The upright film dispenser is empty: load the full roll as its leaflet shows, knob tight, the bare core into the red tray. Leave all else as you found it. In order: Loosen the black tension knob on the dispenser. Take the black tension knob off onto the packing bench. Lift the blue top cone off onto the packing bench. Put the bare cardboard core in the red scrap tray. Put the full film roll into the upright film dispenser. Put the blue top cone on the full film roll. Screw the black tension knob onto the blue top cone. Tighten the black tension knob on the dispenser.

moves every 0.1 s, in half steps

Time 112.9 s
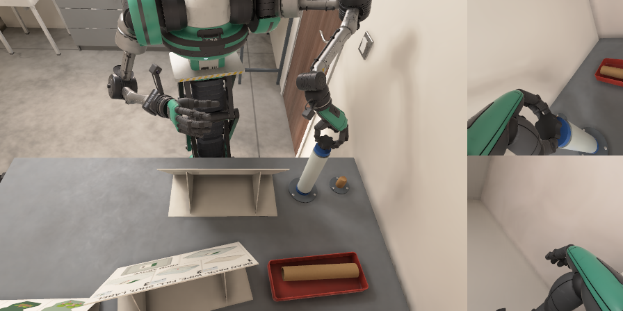C553 R493625380599488490486460409096t515488623i521606624m504606625r487607622l472604602e401679464 L583669393500600500411500545038t515480624i525428625m507427625r490457556l478458551e600596473

L500512497500620500500m499522492e548548603
L500512497501618502500e537546597
L500512497501608502500e523530581
L500512497500598500500e512522555
L500512497500592500500e506516533
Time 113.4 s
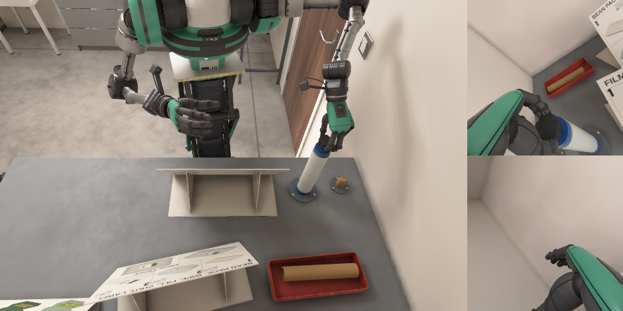C553 R493625380599488490486460409096t515488623i521606624m504606625r487607622l472604602e401680464 L583669393501600500487500599038t516480624i525428625m507427625r490457556l478458551e608604495

L500512497501586502500
L500512497501582502500
L500512497501580502500e501520487
L500512497501582502500e499530471
L502510499501586502500e497536461
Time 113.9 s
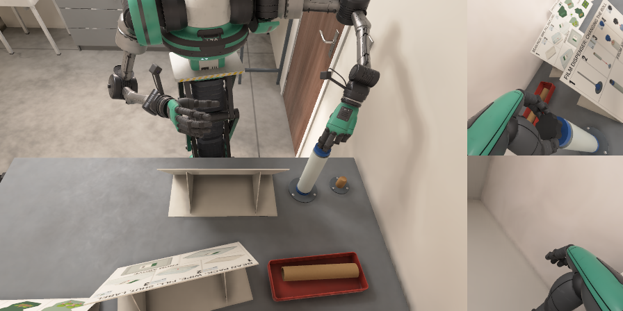C553 R493625380599488490486460409096t515488623i521606624m504606625r487607622l472604602e401680464 L583669393500600500557500582038t517480624i525428625m507428625r490457556l478458551e609608494

Re496498498 L502510499501596502500e490534441
L502510499503608500500e479526415
L502508499503616500500e467512398
L502508499500620500500e456508389
L502508499500620500500e443504386
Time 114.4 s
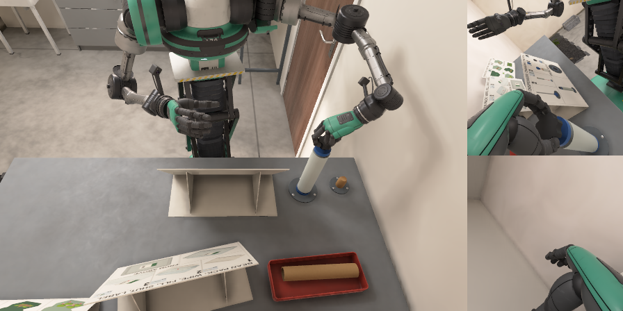C553 R493625380599488490486460409096t515488623i521606624m504606625r487607622l472604602e400679464 L583669392500600499600500497037t518480624i525428625m507428625r490457556l478458551e602613473

L503506498502620499500e432498387
L503504498503620498500
L503504498503618498500
Re501500502 L503502498502618499500t502455481e436480437
L505500497502618499500e447456457
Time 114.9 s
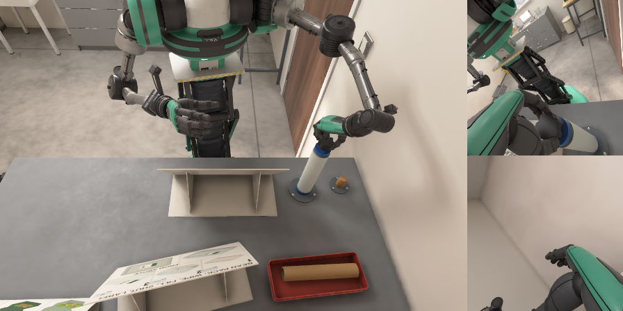C553 R493625380599488490486460409096t515488623i521606624m504606625r487607622l472604602e401680464 L583669393499600499545500411037t517479624i525427625m507427625r490457556l478458551e586612450

L506498498500590497500
L503496498500544497500
L503494498
L503492498e496488498
L503490498
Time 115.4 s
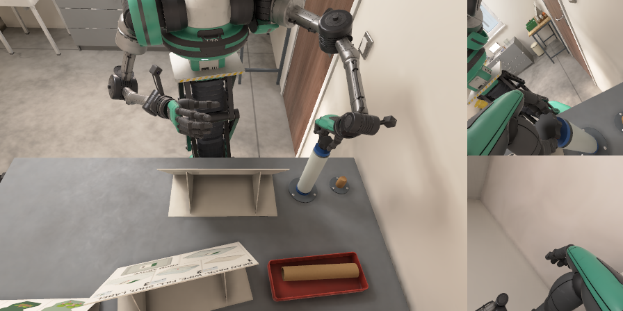C553 R493625380599488490486460409096t515488623i521606624m504606625r487607622l472604602e401680464 L583669393500600500517500401038t515479624i525427625m507426625r490457556l478458551e582607448

hold
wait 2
Lt504467489i497518495m499516494
L503490498500498500500t501490498i499505499m500505499
Lt500501500i500499500m500499500
L503492498499498498500t500501500i500499500
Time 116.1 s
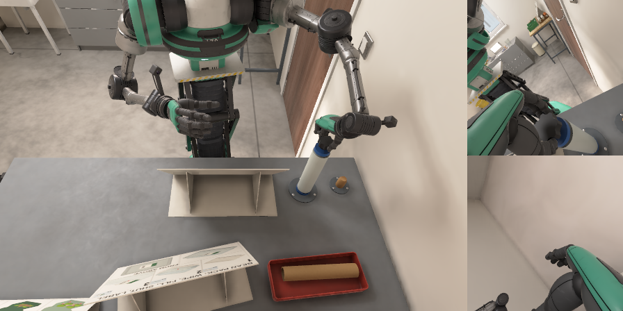C553 R493625380599488490486460409096t515488623i521606624m504606625r487607622l472604602e401680464 L583668392500600501518501402042t514481624i525425626m507424626r490457556l478458551e581606447

L502492499499494498500t500502500i500499500m500499500
L500496500497484500500t500502500i500499500m500499500
L500500500498448501500t501507500i500495500m500496500r500501502l500501501
L500502500500410500500t501509500i499489499m500490499r500502503l500502504e524512520
L500504500500388500500t501507500i499492499m500492499r500503504l501503504
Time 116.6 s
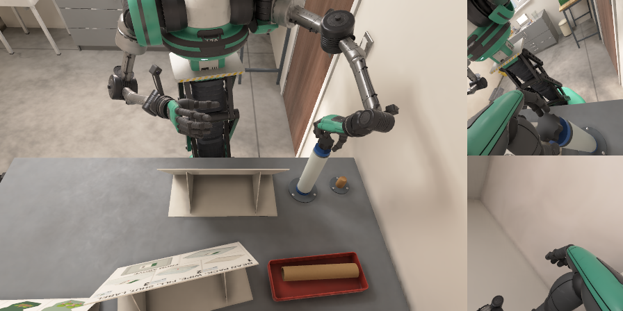C553 R493625379599488490486460409096t515488623i521606624m504606625r487607622l472604602e401680464 L583668392501600500560500420058t515489624i525417625m507416626r490459558l478460553e584608449

L500504500498384501500t500503500i499498500m499498499r500501506l501501505e561502562
L501502502498384501500m499503500r500500504
L501500504498382501500t500499500r500500504l501501503e572492598
L498500504498382501500l500500502
L497502502498384501500r500500502l500500502e555488608
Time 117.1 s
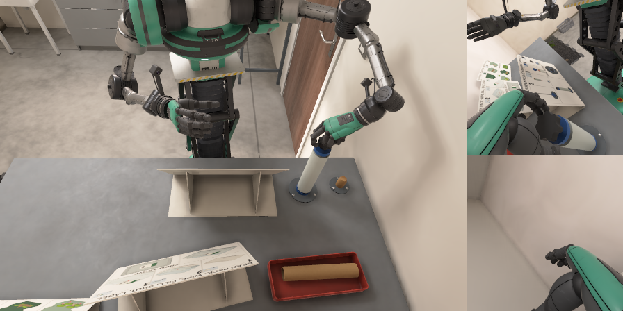C553 R493625380599488490486460409096t515488623i521606624m504606625r487607622l472604602e401680464 L583669392501600501599499513058t515489624i524417625m506417625r490460565l479461558e601607470

L498502501497384502500
L498502501497384502500r500500501
L498500501496396501500e521490581
L496500501497410500500
L496500501497416500500
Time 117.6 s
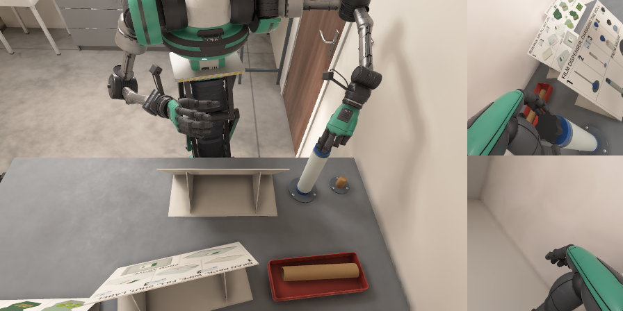C553 R493625380599488490486460409096t515488623i521606624m504606625r487607622l472604602e401679464 L583669392500600501548499588057t515489624i524417626m506417625r490460566l478461559e608604492

L497502500498420501500
L497500500498422501500e504514519
L499500498499420498500e503526505
L500500500499412498500e502528489
L500498500499406498500
